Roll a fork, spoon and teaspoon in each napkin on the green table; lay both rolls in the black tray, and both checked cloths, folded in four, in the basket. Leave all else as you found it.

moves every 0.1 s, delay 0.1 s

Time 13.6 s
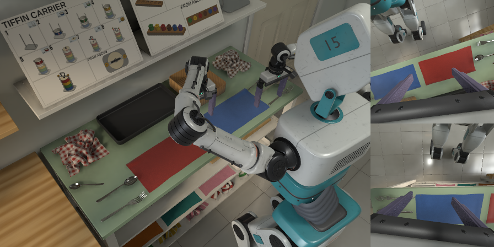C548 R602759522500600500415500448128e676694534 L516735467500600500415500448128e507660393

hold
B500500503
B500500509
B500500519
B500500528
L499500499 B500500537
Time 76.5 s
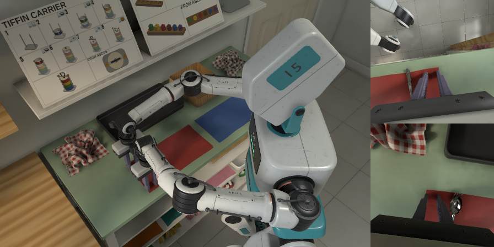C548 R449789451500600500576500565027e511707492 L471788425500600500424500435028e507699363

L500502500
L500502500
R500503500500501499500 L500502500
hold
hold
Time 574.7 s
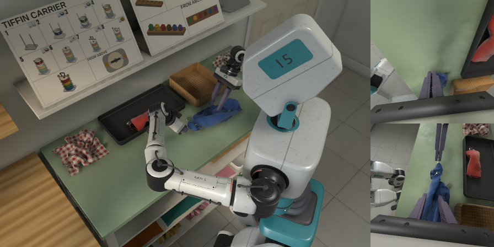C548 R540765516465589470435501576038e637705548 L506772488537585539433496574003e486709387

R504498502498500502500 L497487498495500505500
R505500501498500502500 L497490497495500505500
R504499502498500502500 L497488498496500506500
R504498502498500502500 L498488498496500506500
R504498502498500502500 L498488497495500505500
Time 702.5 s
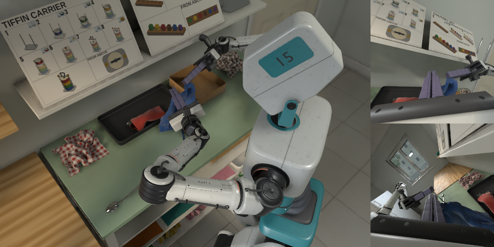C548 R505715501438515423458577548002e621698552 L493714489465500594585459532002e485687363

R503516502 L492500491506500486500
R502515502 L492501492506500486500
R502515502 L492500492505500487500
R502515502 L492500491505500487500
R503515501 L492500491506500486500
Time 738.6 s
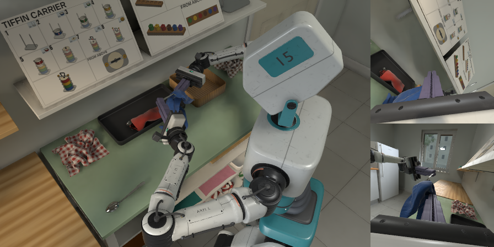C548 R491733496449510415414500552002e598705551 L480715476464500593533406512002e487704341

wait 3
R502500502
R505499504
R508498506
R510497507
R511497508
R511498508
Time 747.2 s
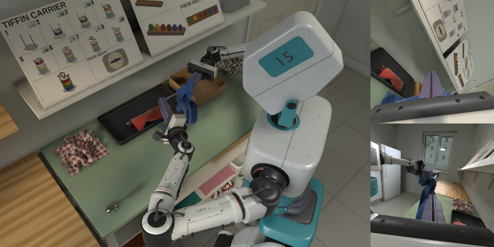C548 R505731506449510415414500551002e611705552 L482716477467500594532406512002e487704341

hold
hold
R503503506
R504503507
R505504508
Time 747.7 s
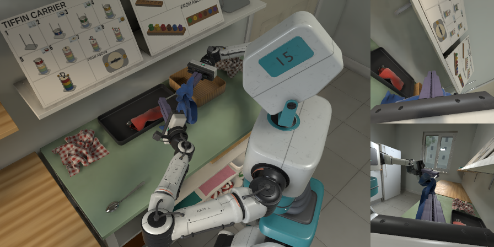C548 R505731506449510415414500551002e611705552 L482716477467501595532406512002e487704341

R505504509
R505504509
R505505509
hold
hold
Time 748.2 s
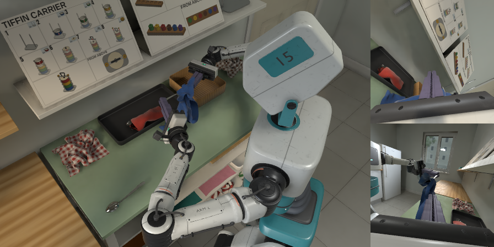C548 R506732507449509415414500551002e612705552 L483716478468501595532406512002e487704342

hold
hold
hold
hold
hold
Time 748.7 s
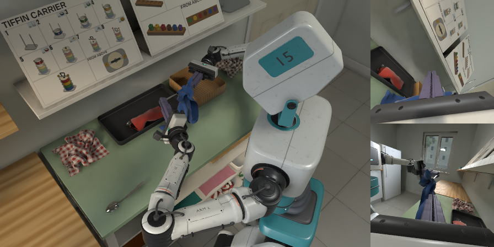C548 R506732507449509415414500551002e612705552 L483716478468501595532406512002e487704342

hold
R504504509
R505504509
R506505510
R506505511
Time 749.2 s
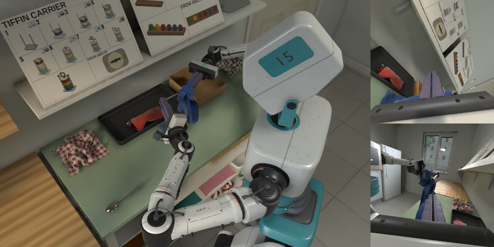C548 R506732507449509415414500551002e612705552 L483716478468501595532406512002e487704342

R506505512
R506506512
hold
hold
hold
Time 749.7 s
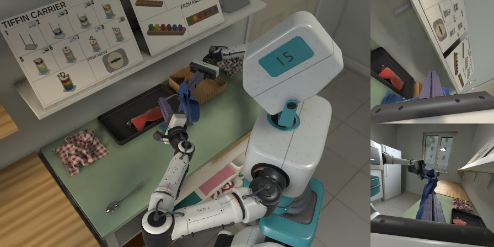C548 R507732508449509415414500551002e613706552 L483716478467501595532406512002e487704342

hold
hold
hold
hold
hold
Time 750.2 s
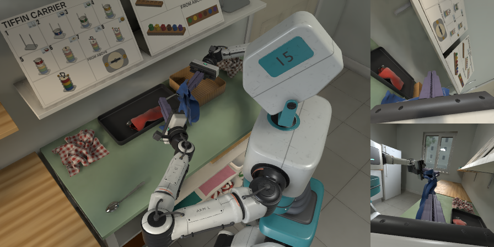C548 R507732508449509415414500551002e613706552 L483716478467501595532406512002e487704342

R504503507
R505504508
R505504509
R506505510
R506505511
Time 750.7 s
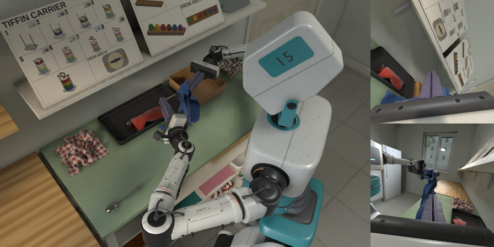C548 R508732509449509415414500551002e613706552 L483716478468501595532406512002e487704342

R506505511
hold
hold
hold
hold
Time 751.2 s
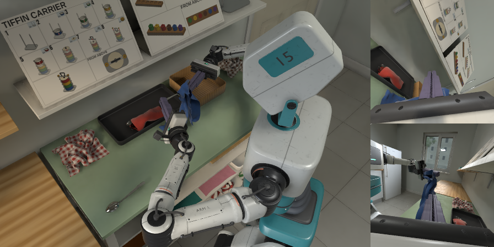C548 R509733509449509414414500551002e614706552 L483716478468501595532406512002e487704342

hold
hold
hold
hold
R505505510
R506505510
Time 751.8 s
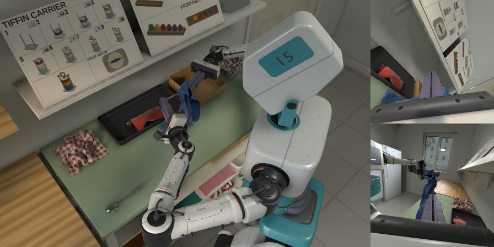C548 R509733509449509414414500551002e614706552 L483716478468501595532406512002e487704342

R506506511
R506504510
R505504509
R505505509
hold
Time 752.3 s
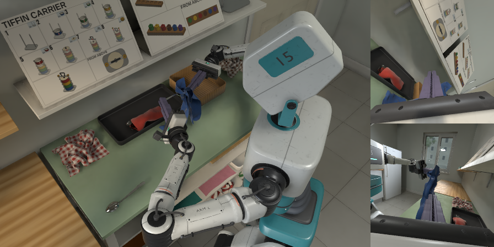C548 R510733511449509415414500551002e615706552 L483716478468501595532406512002e487704342

hold
hold
hold
hold
hold
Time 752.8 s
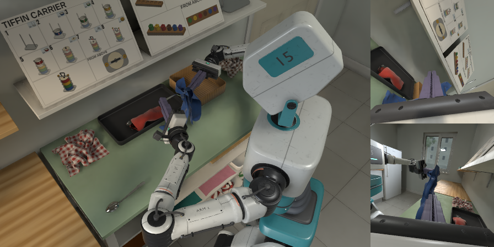C548 R510733511449509415414500551002e615706552 L483716478468501595532406512002e487704342

hold
hold
R505505509e502497500 Le502500496
R506505510
R506505510
R506506511
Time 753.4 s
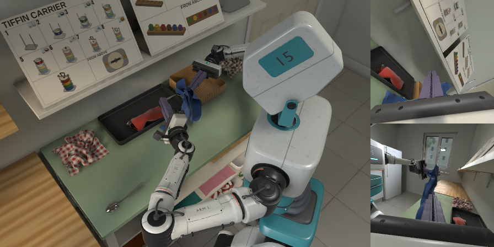C548 R511733511449509414414500551002e615705552 L483716478468501595532406512002e487704342

R507506512
R507506512
hold
hold
hold
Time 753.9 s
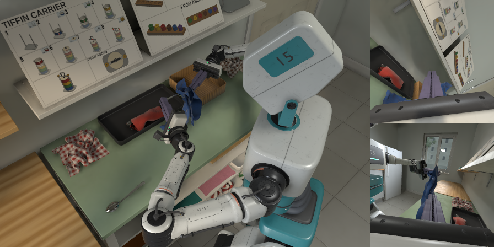C548 R512734512449509414414500551002e616705552 L484716478469501595532406512002e487704342

hold
hold
hold
hold
hold
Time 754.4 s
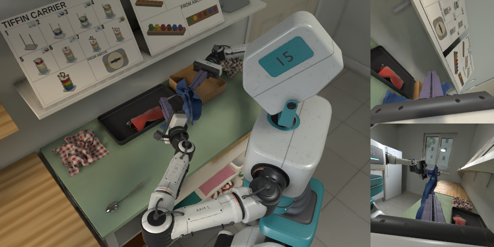C548 R512734512449509414414500551002e616705552 L484716478469501595532406512002e487704342

R505506511
R506507512
R507507513
R507507513
R507507512
R507507512
R506506510
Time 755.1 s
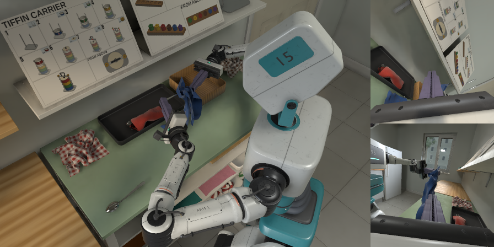C548 R512734514449509415414500551002e616706552 L483716478468501595532406512002e487704342

hold
hold
hold
hold
hold
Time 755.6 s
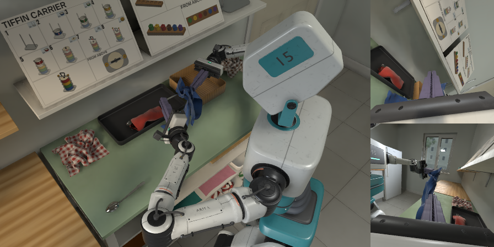C548 R513734514449509415414500551002e616706552 L483716478469501595532406512002e487704342

hold
R506506510
R506507511
R507507511
R507507512
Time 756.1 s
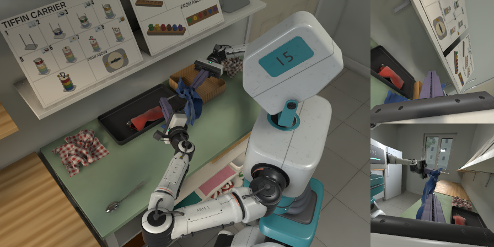C548 R513734514449508414414500551002e616706552 L484717478469501595532406512002e487704342

R507507512
R507508513
hold
hold
R506507511
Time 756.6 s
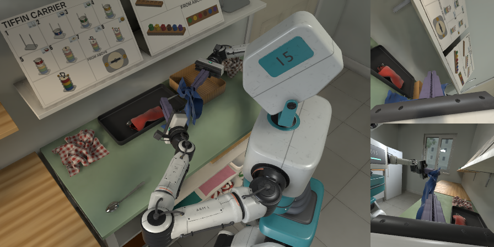C548 R514734515449508414414500551002e617706552 L484717479469502595532406512002e487704342

hold
hold
hold
hold
hold
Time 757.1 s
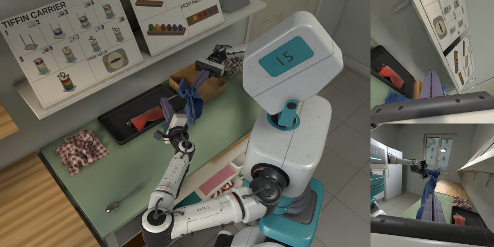C548 R514734515449508414414500551002e617706552 L484717478469502595532406512002e487704342

hold
R506507512
R507507513
R508508514
R508509514
R508508514
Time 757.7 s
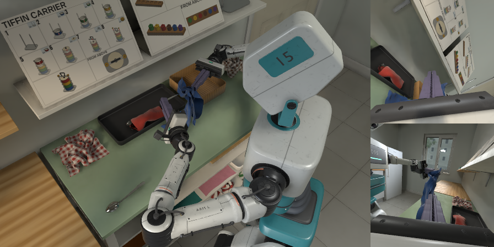C548 R515735516449508414414500551002e617706552 L483717478468501595533406512002e487704342

R507507513
hold
hold
hold
hold
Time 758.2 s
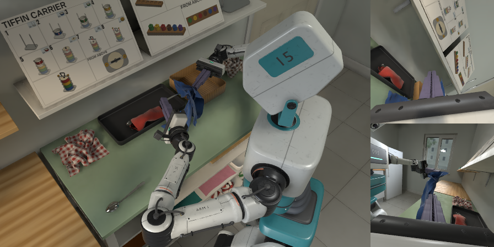C548 R515735516449508414414500551002e618706552 L484717478468501595532406512002e487704342

hold
hold
hold
hold
hold
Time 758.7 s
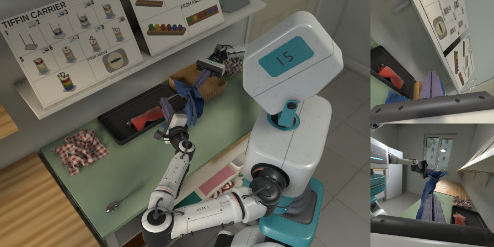C548 R515735516449508414414500551002e618706552 L484717478468501595532406512002e487704342

R506507513
R507507513
R508508514
R508509515
R508509515
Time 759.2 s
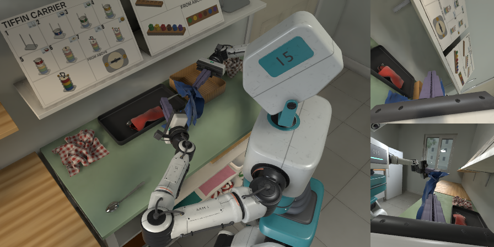C548 R516735516449508414414500551002e618706552 L484717479469502595532406512002e487704342

R508508515
hold
hold
hold
hold
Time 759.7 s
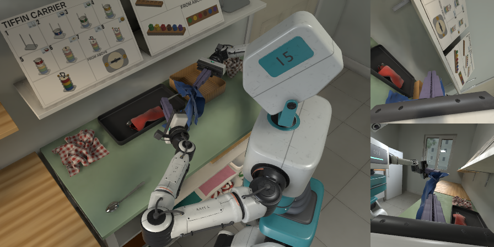C548 R516735517449508414414500551002e618706552 L484717479469502595532406512002e487704343

hold
hold
hold
hold
hold
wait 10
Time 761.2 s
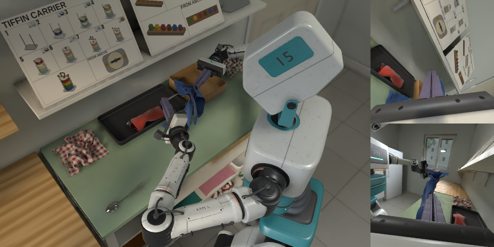C548 R516735517449508414414500551002e618706552 L484717479469502595532406512002e487704343

hold
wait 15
R505508510
R503507509
R501505506
R499504503
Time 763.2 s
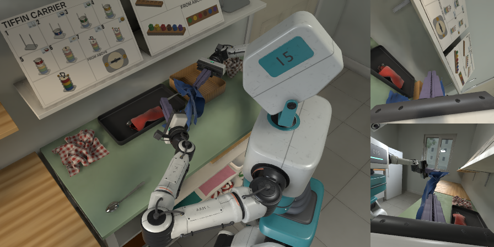C548 R516735517449508414414500551002e618706552 L484717478469502595533406513002e487704342

R497503501
R496502500
R495501498
R494500496
R494499494
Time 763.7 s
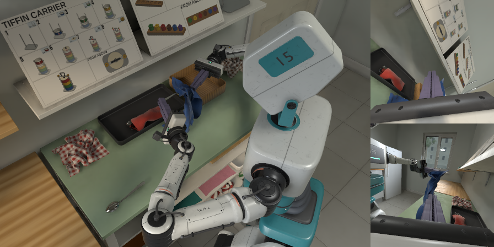C548 R513735514449509415414500552002e616706552 L482716477466501594533406512002e487704341

R493498493
R492497493
R493497493
R494498494e495496500 Le501501500
R496498496
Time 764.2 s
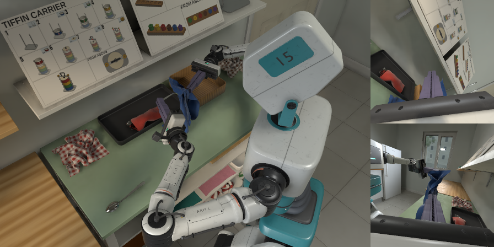C548 R509733511449510415414500552002e614706552 L480715476465500593533406512002e487704341

R498498497
hold
R500500500
hold
hold
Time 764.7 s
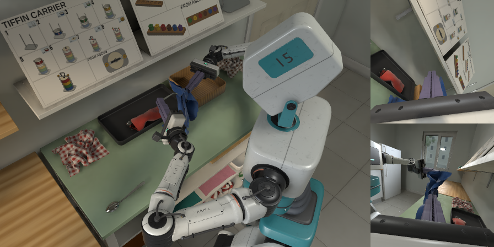C548 R508733509448510415414500552002e613705552 L480715476464500593533406512002e487704341

hold
hold
hold
hold
hold
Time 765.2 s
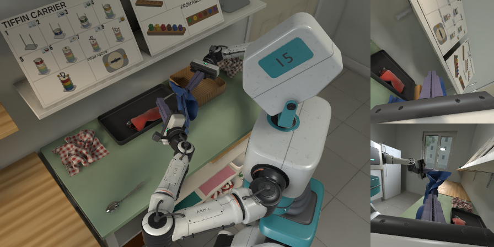C548 R508733509449510415414500552002e613705552 L480715476464500593532406512002e487704341

hold
hold
R499500499499501500500 L500500500501500499500
R497501497 L500501500501500497500
R495501495499503501500 L500502500502500495500
R493501493498504501500 L500503500502500494500e499503500
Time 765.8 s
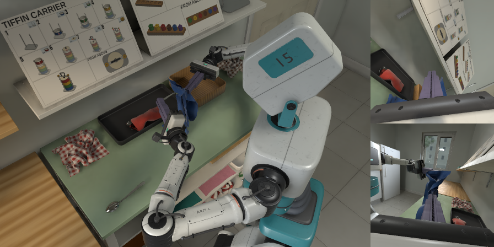C548 R507733509447509415415500553002e613705552 L480715476465500593530405511002e487705341

R491501491497505502500 L500504499503500492500
R489501489497505502500 L500505500504500490500
R489502489498504501500 L500507500505500489500
R489500490499503501500 L500506500505500488500
R490500489499502501500 L500505500505500487500
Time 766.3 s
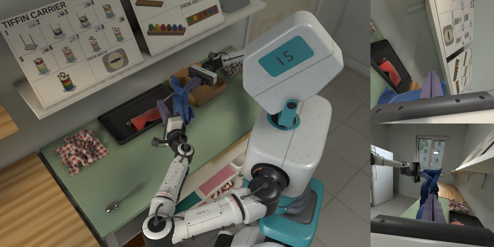C548 R501734503441504420420500559002e613706552 L480718476464500593512401504002e488709340

R489500489 L500505500505500487500
R489501489 L500506500505500488500
R489500489 L500506500505500488500e501509500
R490500489 L501506500505501488500e501507498
R490500489 L501505500505501488500
